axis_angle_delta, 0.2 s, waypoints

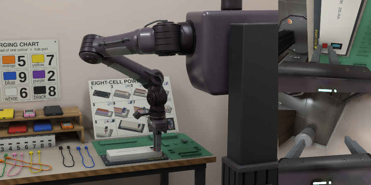R 559 -332 174, 0 0 -100, 90 44 0, 110. L 320 181 44, 0 0 -100, 100 0 0, 20. Base. Camera -1245 680 576, 95 -26 -18, -26 -96 -1

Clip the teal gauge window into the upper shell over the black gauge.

right position: 0.0 0.0 0.0
left position: 0.4 -0.5 0.8; rotation: -0.01 0.02 -1.00 2.5
base: 0.0 0.0 0.0
